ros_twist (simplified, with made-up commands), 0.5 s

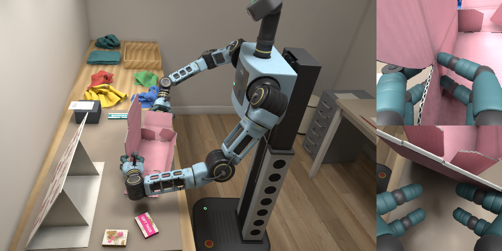R 436 -149 856, 8 80 -59, 93 16 34, 35, tips 19 -26 110, 19 26 110, -19 25 110, -19 -25 110. L 542 129 859, 19 -95 -25, -98 -16 -15, 0, tips 19 3 124, 19 -8 129, -19 -5 127, -19 7 126. Base. Camera 403 1037 1669, -8 -82 -57, -100 4 8

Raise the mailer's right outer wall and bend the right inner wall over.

right_twist: {linear: {x: 0.010, y: 0.060, z: 0.018}, angular: {x: -0.01, y: -0.77, z: 0.53}}
right_gripper: {position: 0.035}
right_thumb: {thumb_x: 0.000, thumb_y: 0.000, thumb_z: 0.000}
right_index: {index_x: 0.000, index_y: 0.000, index_z: 0.000}
right_middle: {middle_x: 0.000, middle_y: 0.000, middle_z: 0.000}
right_ring: {ring_x: 0.000, ring_y: 0.000, ring_z: 0.000}
left_twist: {linear: {x: 0.000, y: 0.000, z: 0.000}, angular: {x: 0.00, y: 0.00, z: 0.00}}
left_gripper: {position: 0.000}
left_thumb: {thumb_x: 0.000, thumb_y: 0.000, thumb_z: 0.000}
left_index: {index_x: 0.000, index_y: 0.000, index_z: 0.000}
left_middle: {middle_x: 0.000, middle_y: 0.000, middle_z: 0.000}
left_ring: {ring_x: 0.000, ring_y: 0.000, ring_z: 0.000}
cmd_vel: {linear: {x: 0.000, y: 0.000}, angular: {z: 0.000}}
